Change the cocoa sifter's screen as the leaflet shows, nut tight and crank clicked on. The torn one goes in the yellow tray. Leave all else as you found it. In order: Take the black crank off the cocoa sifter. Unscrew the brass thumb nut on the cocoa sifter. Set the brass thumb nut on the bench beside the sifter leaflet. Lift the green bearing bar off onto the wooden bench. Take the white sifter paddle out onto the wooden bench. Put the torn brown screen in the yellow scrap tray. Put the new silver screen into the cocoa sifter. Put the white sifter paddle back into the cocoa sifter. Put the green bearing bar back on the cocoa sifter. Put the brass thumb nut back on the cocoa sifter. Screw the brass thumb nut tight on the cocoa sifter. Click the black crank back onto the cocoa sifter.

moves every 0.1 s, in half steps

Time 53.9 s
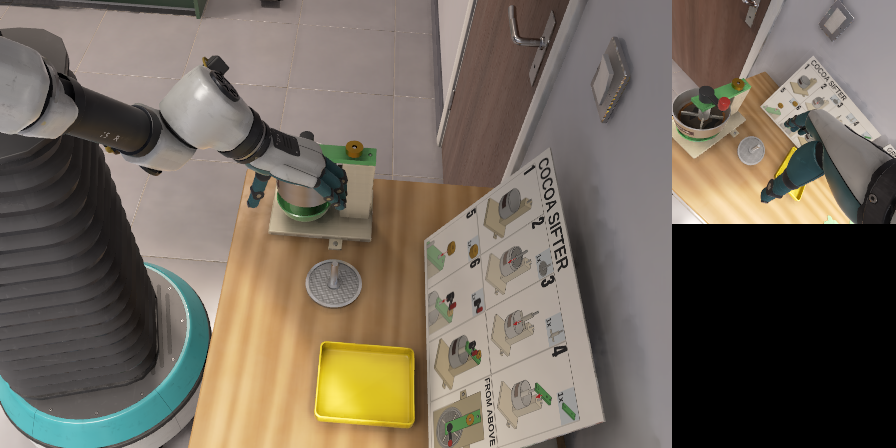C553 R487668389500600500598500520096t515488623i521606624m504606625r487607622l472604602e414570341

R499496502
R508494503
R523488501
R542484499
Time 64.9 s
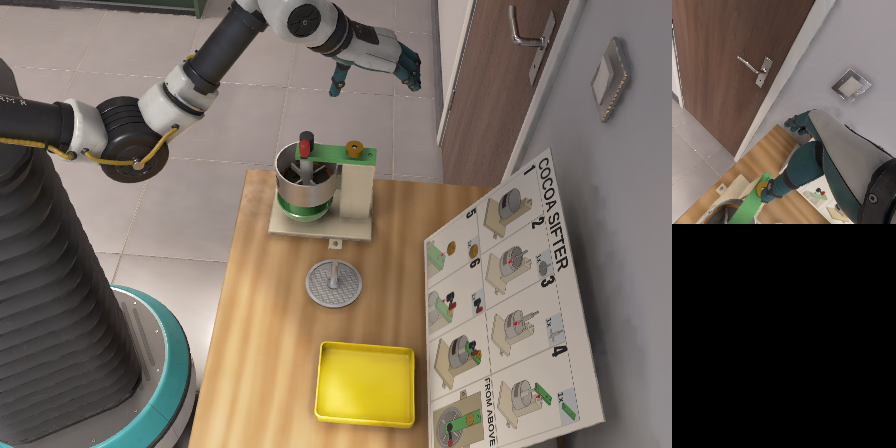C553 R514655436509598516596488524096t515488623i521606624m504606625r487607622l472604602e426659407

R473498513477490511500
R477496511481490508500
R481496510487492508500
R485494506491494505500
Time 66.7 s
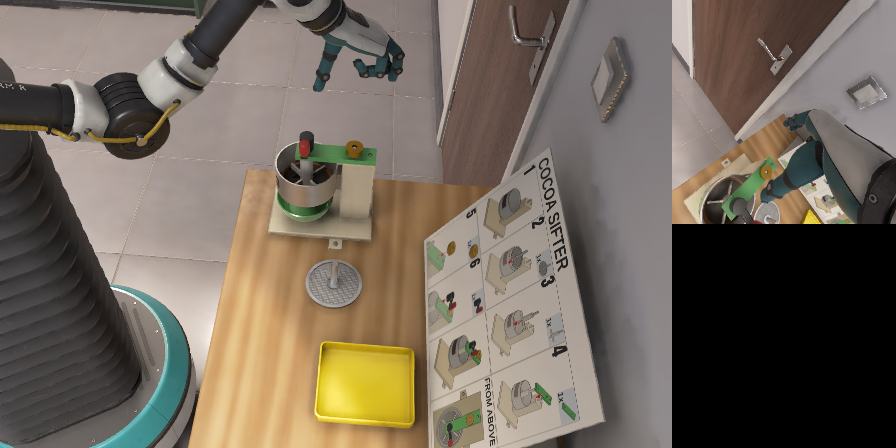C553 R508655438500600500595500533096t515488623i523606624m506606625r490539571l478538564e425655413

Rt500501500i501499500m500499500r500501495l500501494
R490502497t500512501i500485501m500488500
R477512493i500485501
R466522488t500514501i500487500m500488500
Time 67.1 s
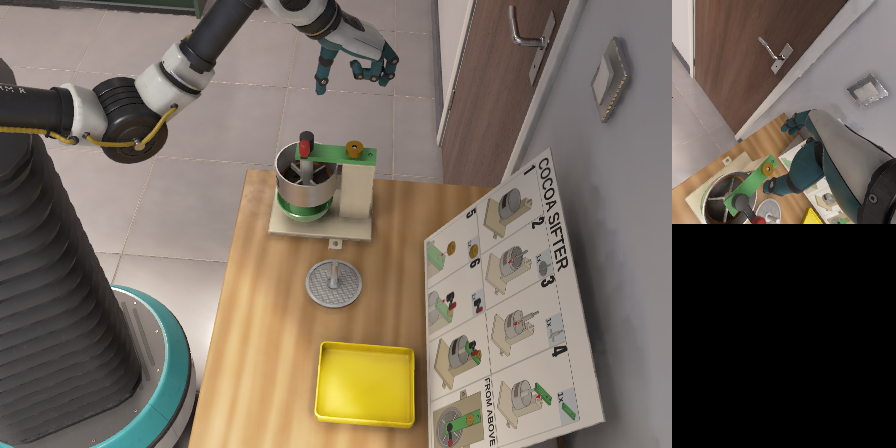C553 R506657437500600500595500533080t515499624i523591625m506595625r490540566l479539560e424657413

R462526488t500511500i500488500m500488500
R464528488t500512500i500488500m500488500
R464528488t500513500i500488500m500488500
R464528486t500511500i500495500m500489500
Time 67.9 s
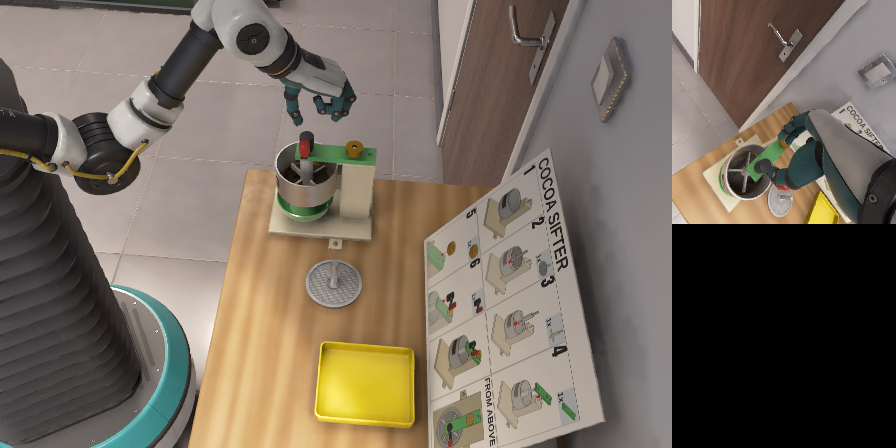C553 R493670432501600500595499532043t515517624i523575625m506575625r490540566l478539560e412671410

R473534491t500501500i500499500m500499500r500500499l500501500
R479538494t501512498i500494499m500494499r500500499l501500499
R488540497t499497501i500503501m500502501r500500501l501500501
R494540501
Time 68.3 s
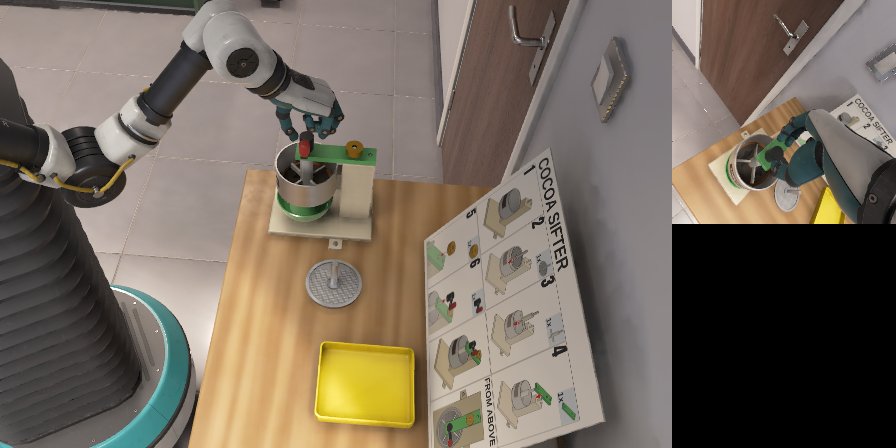C553 R490678430500600500595500533034t515524624i523572625m506572625r490540566l479539559e406676408

R498534500
R498524500i500501500
R498508500
hold
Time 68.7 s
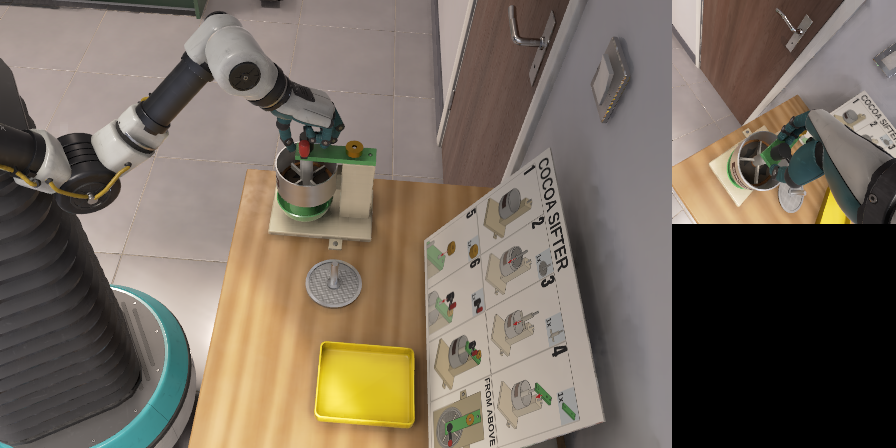C553 R490682430500600500595500533039t515520625i523574626m506574625r490540566l479539560e404678406

hold
Rt500508500i500492500m500493500
Rt500513500i500487500m500488500
Rt500513500i500487500m500488500
Rt500505499i500496499m500498499
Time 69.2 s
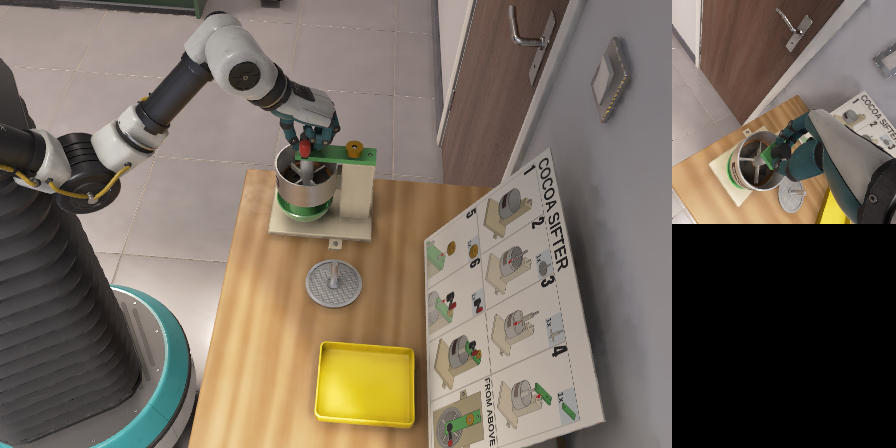C553 R490682430500600500595500533018t515530625i524563626m506563626r490540566l479539560e404678406

Rt502514495i499493497m500495497r500500498l500500498
Rt503525490i498487495m500490495r500500497
Rt504529487i498484494m500487494l500500497
R498488502t503524490i498486495m500491496r500500497
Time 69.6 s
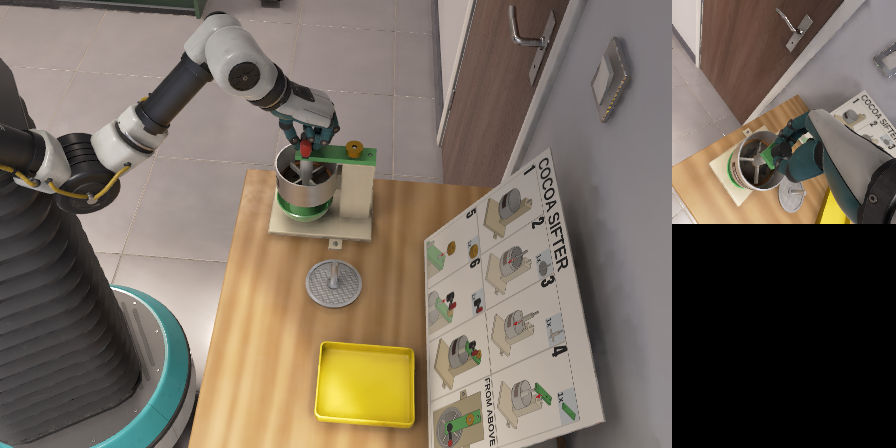C553 R490682430500600500595500533014t515533624i525563625m507561624r490540563l479539557e404678406

R498482502t502521492i497488496m499492497r500500497l501500498
R498476502r500500497l501501498
R496476500r500500497l501501498
R498476500i498487496l500500498
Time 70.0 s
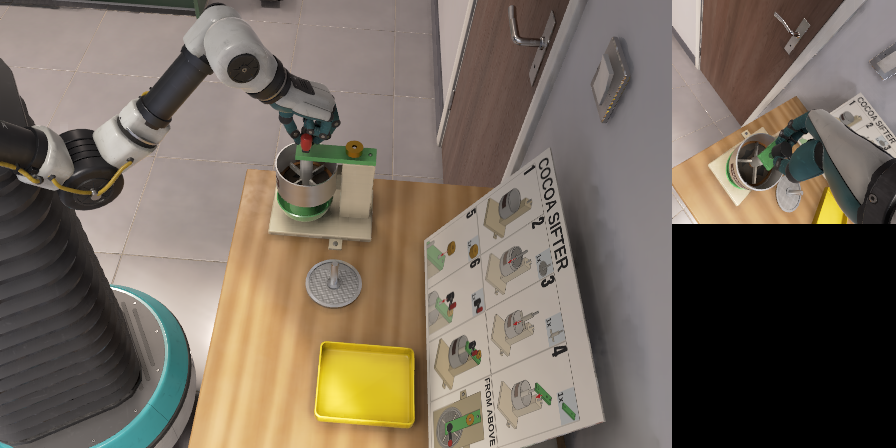C553 R490679430500600500595500533014t515533623i523563625m505561624r491540560l479540554e405677407

R498478500r500501497l500500498
R498476500l500500498
R496476500
R496480502r499501498l500501499
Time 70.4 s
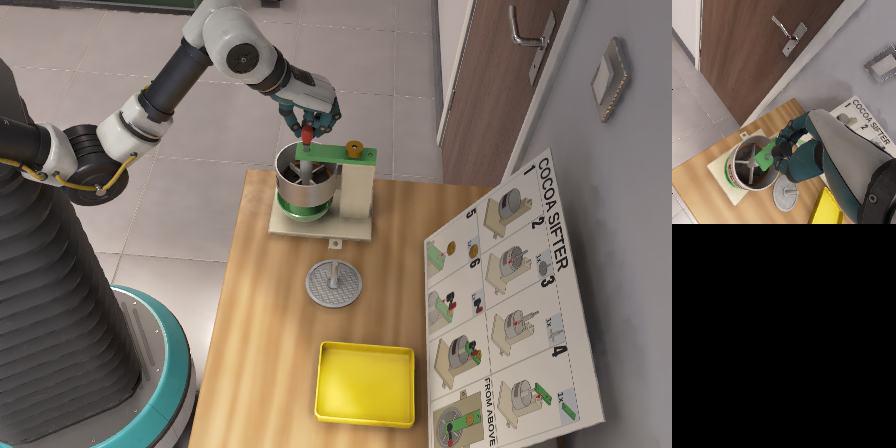C553 R490674430500600500595500533014t515533623i524563625m505561624r491541557l479540552e407675408

hold
hold
R498498500r500501499l500501499
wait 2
R490492487504502500500t503518494
R480490468508506497500t503515495i498489496m501494497
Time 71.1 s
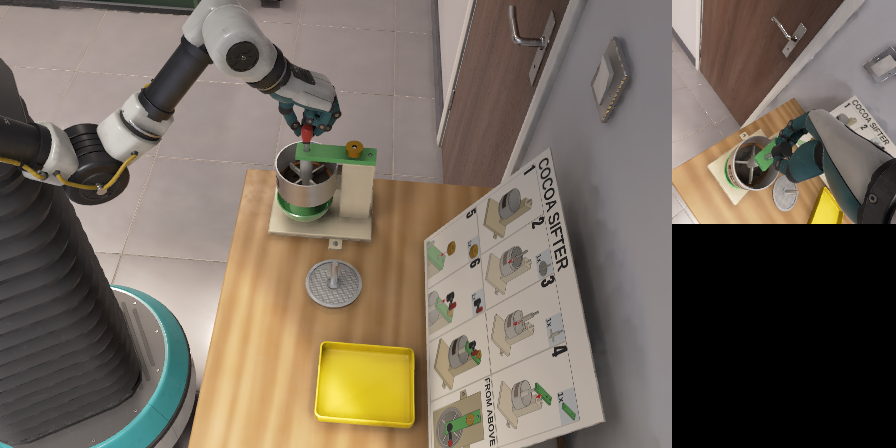C553 R490674430500600501595500532014t515533623i524563625m505561624r490543556l478542551e408675407

R469506443514510496500t502513496i498490497m501495498
R461530426519512494500t502512496i498491497m500496498
R460554418525516493500
R463568424529518491500t501511497i499492498m500497499
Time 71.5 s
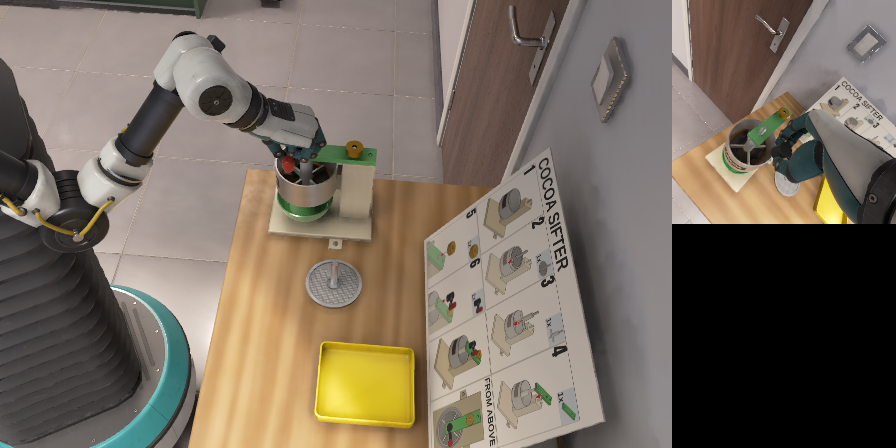C553 R484679417505599513597492524015t515532624i523563625m506561624r490543556l478542551e400685388

R466582437531520492500i499493498
R470588451531518492500i499492498
R475598463531520490500
R483602472531520490500t502512496i498492497
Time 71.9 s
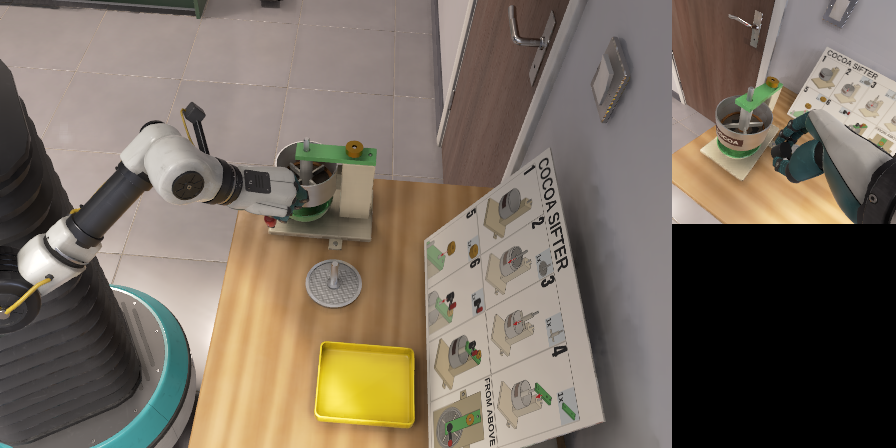C553 R479697406513594533598483508016t515532624i524563626m506561624r490543556l478542551e381690360

R488602481529518491500t502514496i498491497m500495498
R493598489523514493500
R495582495517512494500
R498562500511508495500t502512497i499492498m500497499
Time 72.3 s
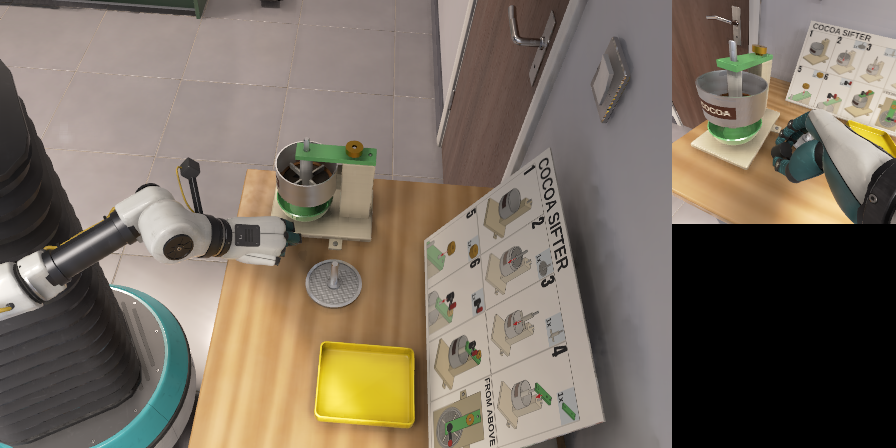C553 R477716403521586546598479495015t515532624i524563625m506561624r490543556l478542551e369691354

R500542500506504497500t501509498i499493498m500498499
R500530502502502500500
R500522502
R498514502
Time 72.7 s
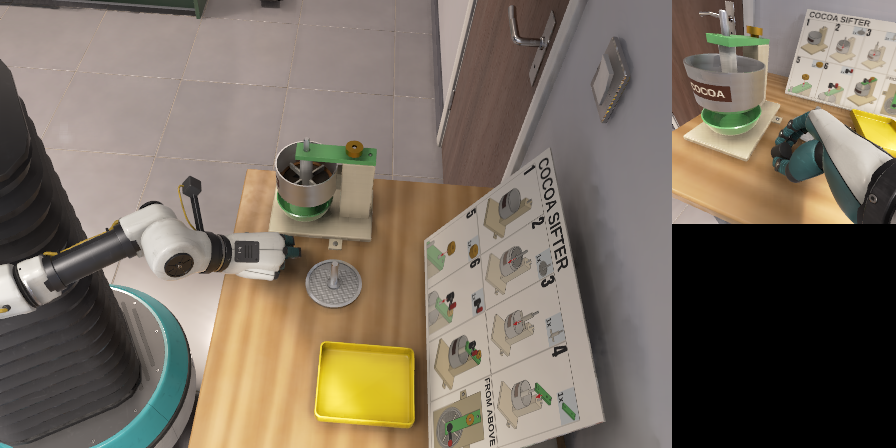C553 R477724403523584548597479492016t515532624i524563625m506562624r490543556l478542551e366691356

R500506502500500498500
hold
hold
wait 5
R500496500t501505499i499497499m500499500
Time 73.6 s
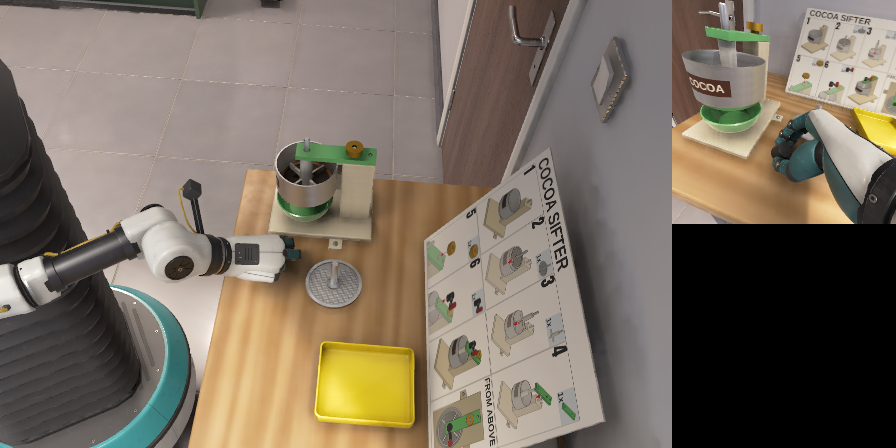C553 R477725403523584548597478492016t515532624i524563625m506562624r490543556l478542551e366691356

Rt500501500i500499500m500499500
R500494502t500498500i500502500m500502500
R500492502t500496500i500504500m500504500
R500478502t500489500i500511500m500512501r500499502l500499501
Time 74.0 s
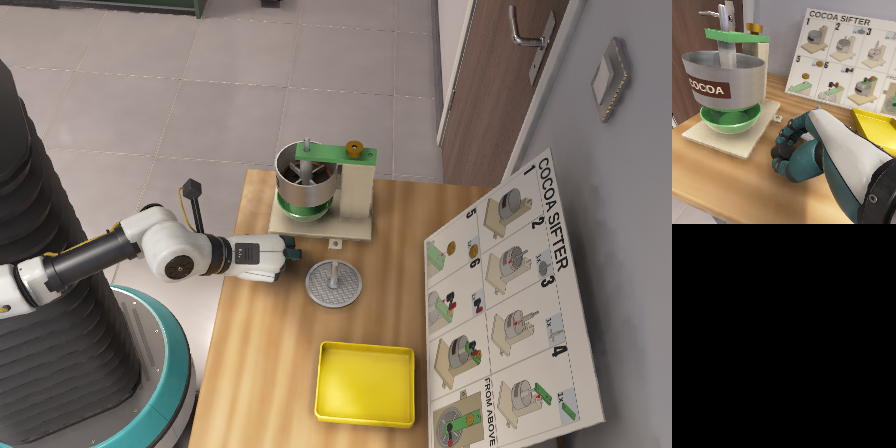C553 R478724403523584548597478492021t515529625i524565626m506564624r490543556l478542551e366691356

R500460502t500487500i500512500m500514501r500498506l501497503
R500436504496498502500t500491500i500508500m500509501r500499505l500499504
R503416506492498503500r500499503l500499503
R514400513487494506500r500500502l500501504
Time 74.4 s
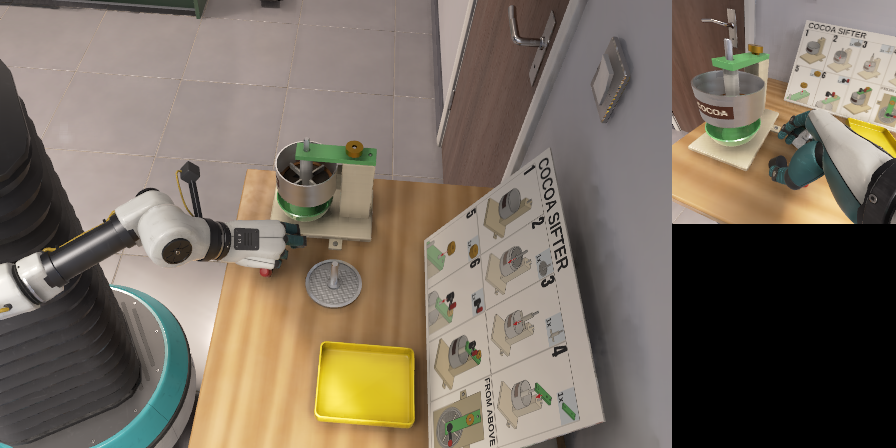C553 R478713404522586547597479493044t515517625i524576626m506576625r490541561l478540555e369690354

R525392523479492509500r500500502l501499504
R540394536473490509500r500500502l501499504
R553400544469488510500r500500502
R563408553467486512500r500500502
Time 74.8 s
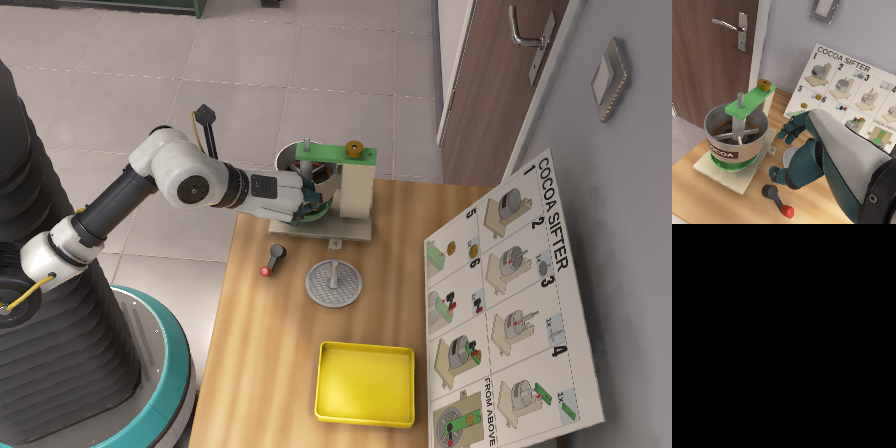C553 R485693409515593533599483502044t515517625i524576626m506576625r490541563l479539559e387690367

R567416557467486514500r500500502
R571424560469488514500r500500502
R574430562469488512500
R574442562473490509500
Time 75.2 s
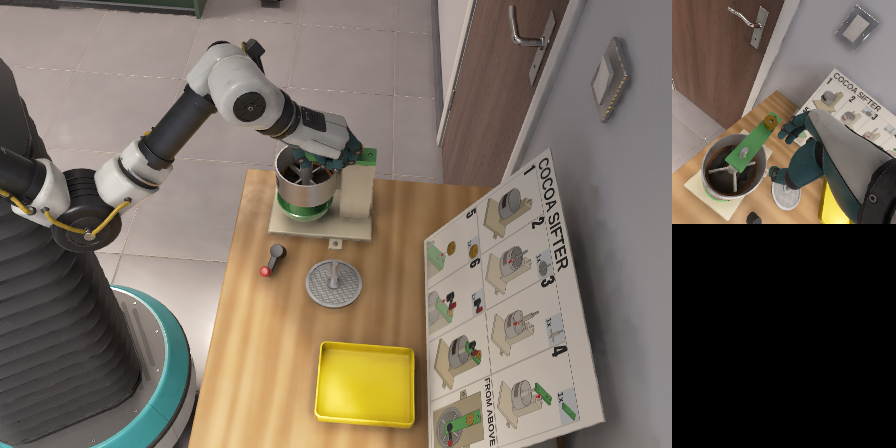C553 R497680418505599515599493513044t515517625i524576626m506576625r490541566l479539560e410679393

R567458559479492507500
R552486544484494504500
R531510527490496501500
R511516511
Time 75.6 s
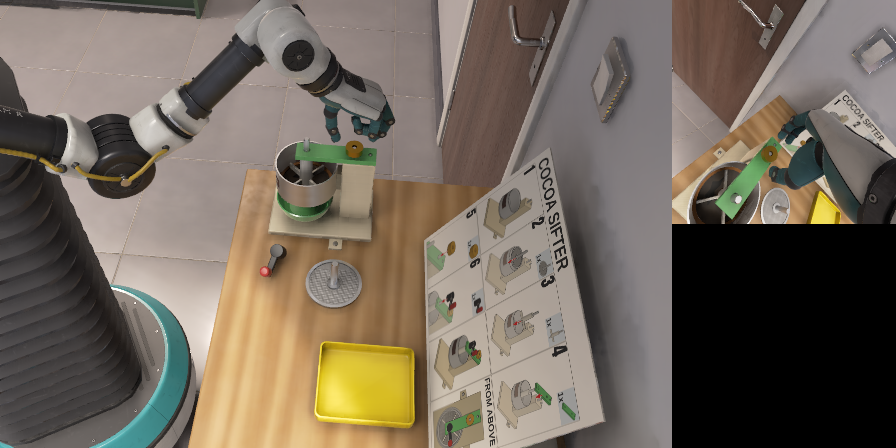C553 R509675428500600501598500519044t515517625i524576626m506576625r490541566l479539560e420667405

hold
hold
hold
R498498502
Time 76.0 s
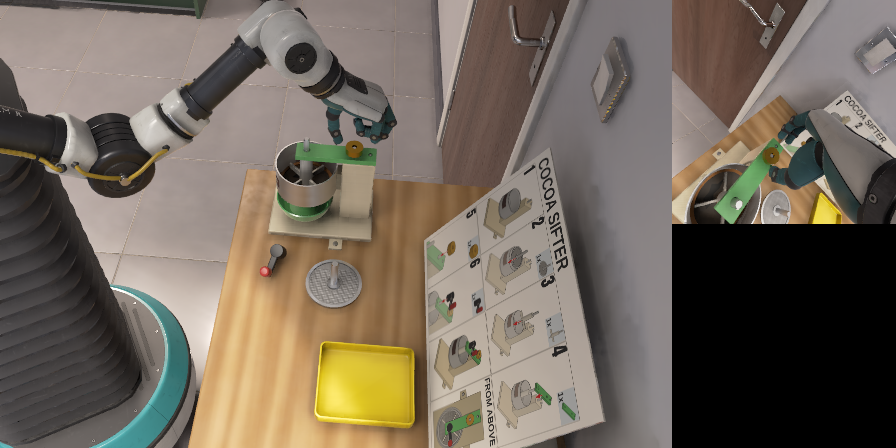C553 R510676429500600500598500519044t515517625i524576626m506576625r490541566l479539560e420667405

Rt500499500i499501500
Rt500493501i498509501m499490495
Rt500483501i495519501m499477480
Rt500476499i494525499m500471462
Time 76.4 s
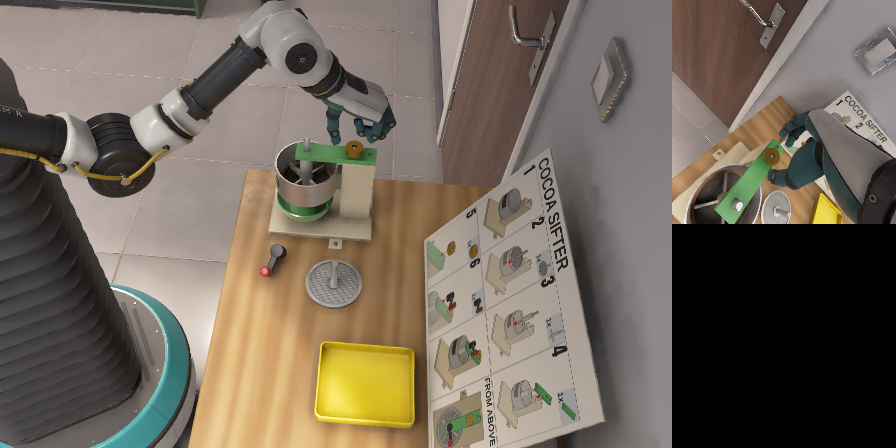C553 R510677429500600500598500519051t515510626i522586627m505564618r490541566l479539560e420667405

Rt500478498i493519497m501480458
Ri496510497
hold
Rm500499496
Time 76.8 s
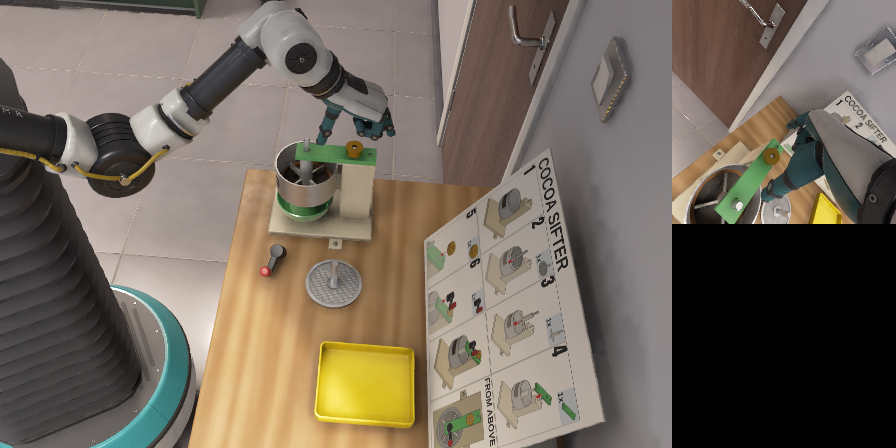C553 R510677429500600501598500519071t515488623i515605624m506544576r490541566l479539560e420667405

hold
hold
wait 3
R496510500t500510502i499490502
R494524501t500517502i499482502
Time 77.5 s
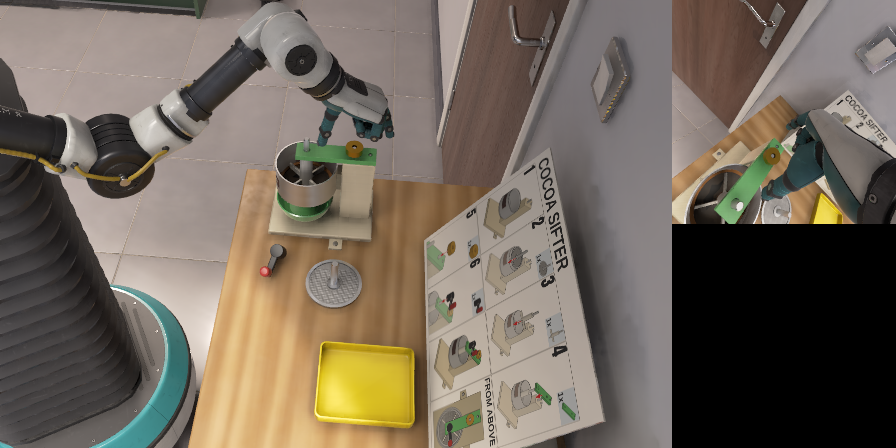C553 R510678429500600500598500519063t515493624i515599625m506543575r490541566l479539560e419667405

R494534501t500515501i500484501
R496532500t500510500i500489500
R496520500t500509500i500489500
Rt500512500i500489500
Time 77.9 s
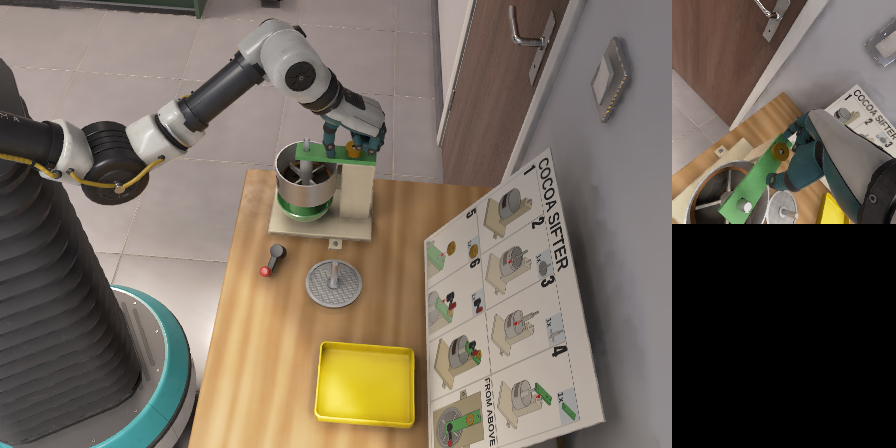C553 R510684429500600500598500519038t515509625i515581626m506543575r490541566l479539560e417670404

R498496502500500498500i500495500
Rt500499500i500498500
Rt501504499i501492499m500500498r500500499l500500499
Rt500500499i500497500m500501500r500499500l500501500
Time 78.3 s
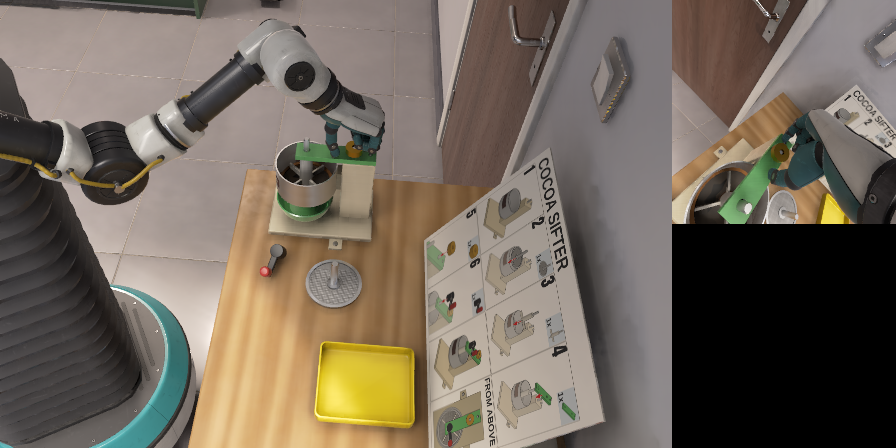C553 R510684429501600500598499519028t515515624i515574625m506543573r490540566l479539559e417670404

Rt501509499i501492499m500500498r500500499l500500499
Rt500508500i500492500m500500501r500500501l500500501
Rt500511500i500489500
Rt500510500
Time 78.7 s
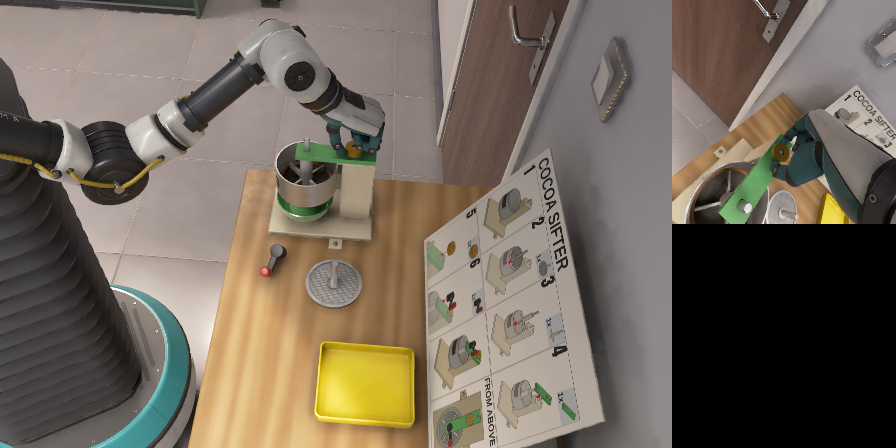C553 R510684429501600500598499519014t515525624i515566626m506543574r490540566l479539560e417670404

Rt500502500i500499500
Rt501509497i502489496m500500498r500500498l500500498
Rt502520493i504478491m500500497r500500497l501500497
Rt503527490i505472488m500500497
Rm500500497r500500497l501501497
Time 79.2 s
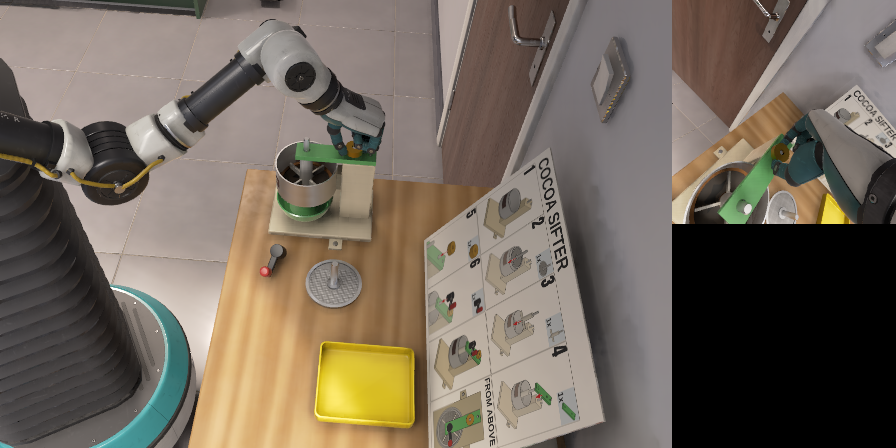C553 R510684429501600500598499519012t516527624i515564624m506543571r490540564l479539557e417670404

R496494500498484500500t502528490i505472489m500500497r500500497
R496494500498456500500m500500497r500500497l500500498
R496494500500434500500t502527490i505472488m500500497r500500497l500500498
R496494500502426500500i503471487m500500497l500500498
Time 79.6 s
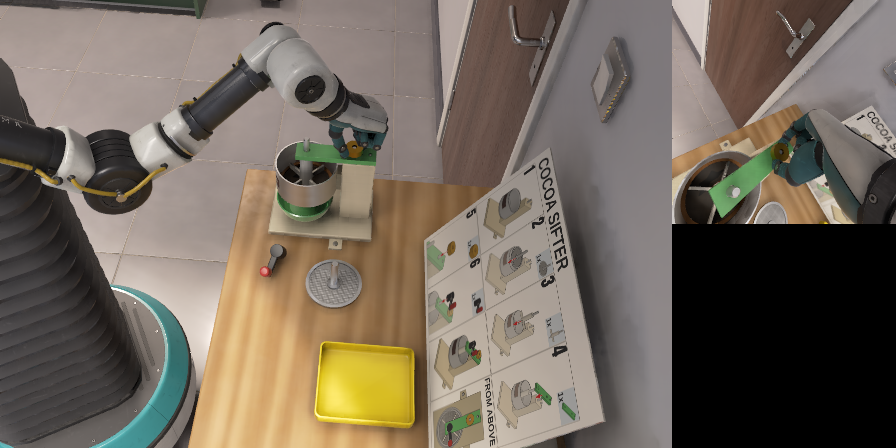C553 R510684429501600500588500548011t515528624i518564625m506543567r490540560l479540554e419670400

R496494500500424500500t504527490m500500497r500501497l500501498
R496494500500424500500
R496494500500424500500m500501497l500501498
R496494500500422500500r499501498
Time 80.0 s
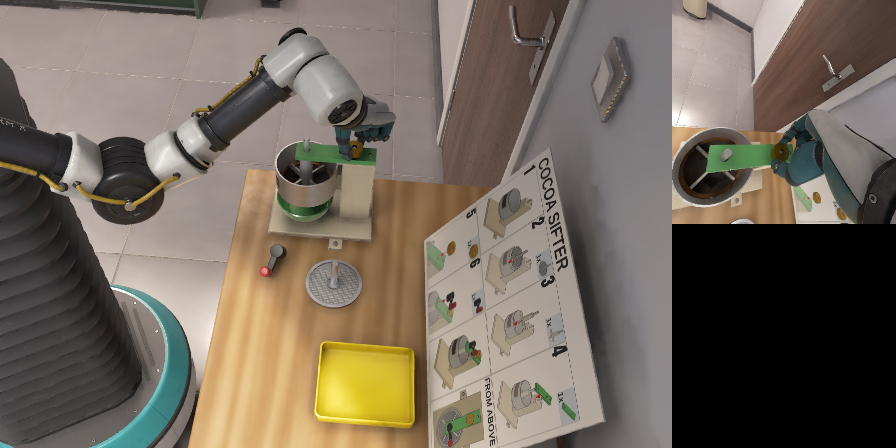C553 R510684429501600500552500585012t516528624i517564625m506544564r491541557l479541552e426665392

R496494500500422500500
R496494500500424502500
R496494498500426502500m500501500r500502499l500501499
R496496498500430500500
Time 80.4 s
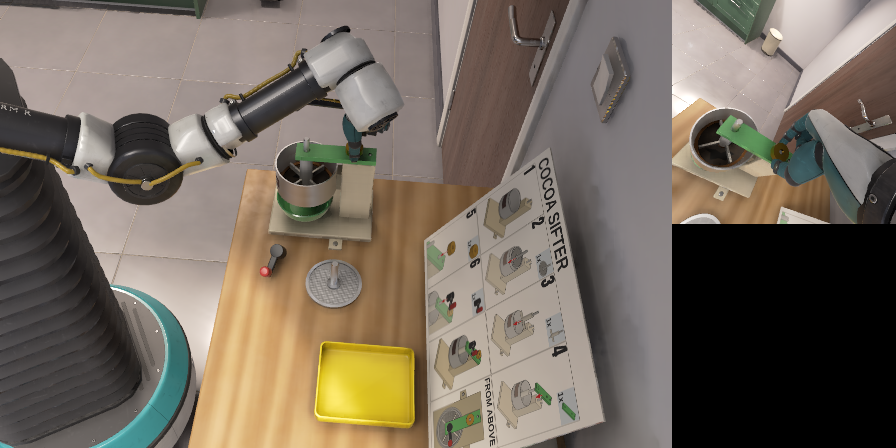C553 R510684429501600500502500600012t516528624i517564625m506545563r490543556l478542551e435653391

R496496498500440500500
R496494498500464500500
hold
hold
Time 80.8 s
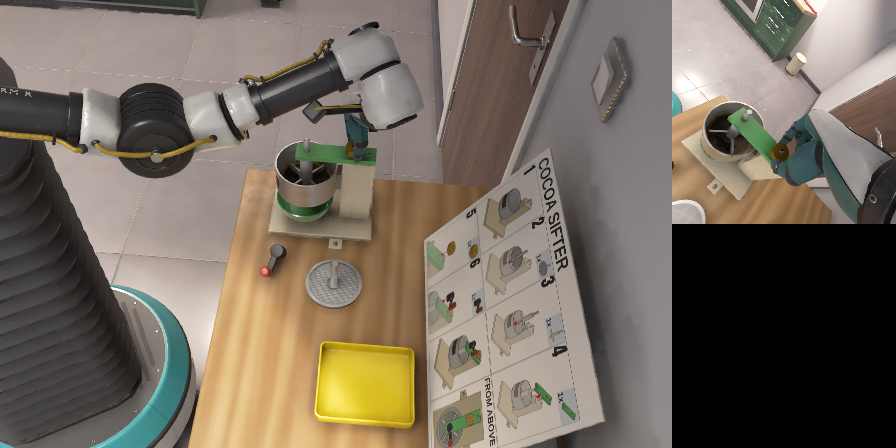C553 R510684429501600501481499598012t517528624i517564625m506545563r490543555l478542550e440643394

Rt502525491i503474489
R496492498t501511497i501488496
Rt500499500i499500500
R495494495498502500500t501497500i499502500
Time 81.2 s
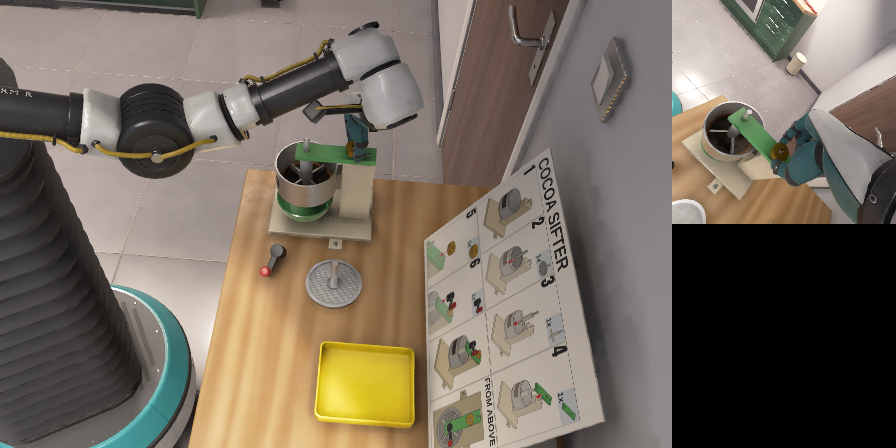C553 R510684429501600501481500598014t516527624i517567626m506545563r490543555l478542550e440643394

R496492480500516500500t500495500i500503500
R494494462500530500500t500487500i500511499m500499504r500499502l500499501
R481496454500538500500t499479501i499522499m500500506r500498506l501498505
R464496454498540500500i499519498m500500506r500498504l500498504
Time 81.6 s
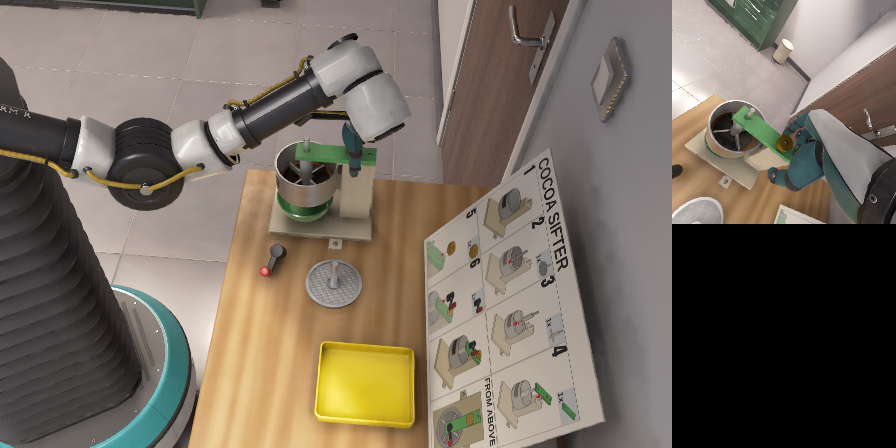C553 R508683423501600500500500600043t516510625i516591625m506545568r490542559l478540553e436652388

R461496458500540500500t499490500i499511498m500500506r500497504l501498505
R466496466500542502500m500499505r500498504l500500503
R485496472500542502500i499495501l500500503
R501496476500542500500i498490502m500499502l500500502
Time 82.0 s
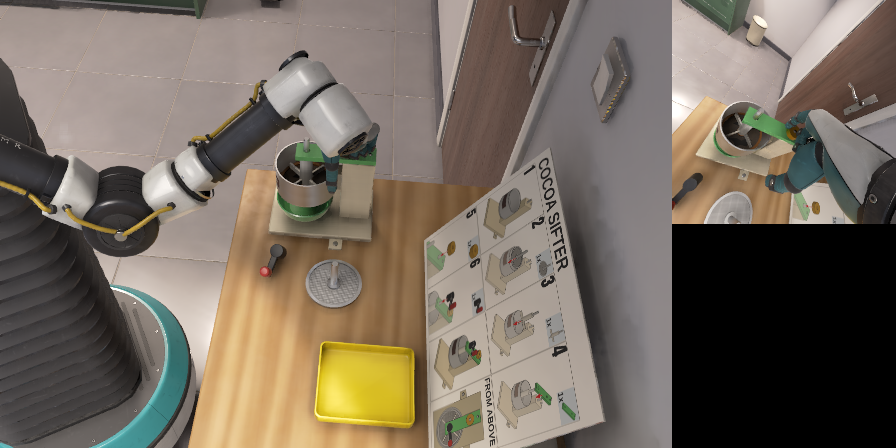C553 R503683417500600500527500596054t515505624i520602623m506544573r490539564l478540558e428664378

R514496484500542500500i497488502r500500502
R525498493500544500500i494486502l501500501
R529498509498548498500i490485502r500501501l501500501
R528500519498550498500i486486501r500501501
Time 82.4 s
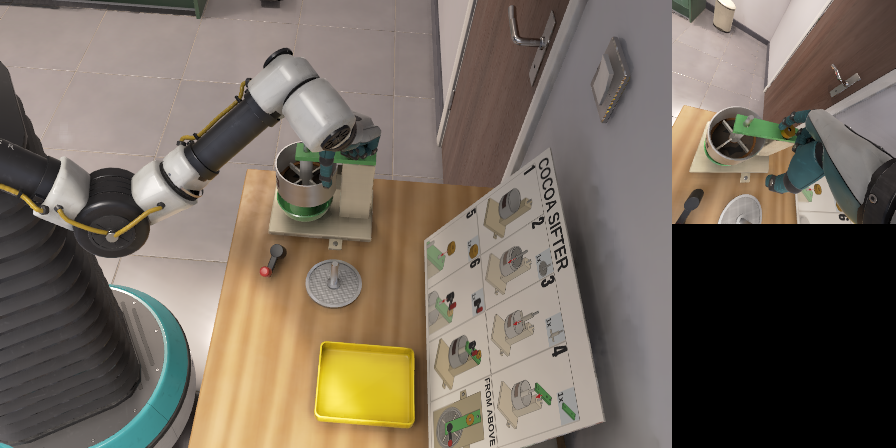C553 R503682419500600501549499587048t515505624i530591626m506543574r490540565l479539559e426667378

R519502528496552498500i482488500
R507504529496552498500i481493499
R493502523496546498500i481497498
R479502510498536498500i485497498
